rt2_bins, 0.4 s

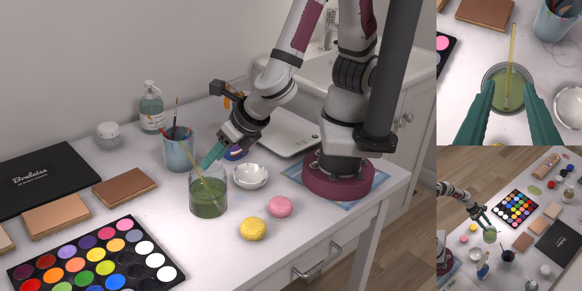R 289 153 901, 48 -27 -83, -50 -87 -1, 35. Camera 185 871 1391, 11 -84 -53, -99 -13 0

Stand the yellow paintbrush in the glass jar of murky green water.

0 118 133 167 128 129 129 0
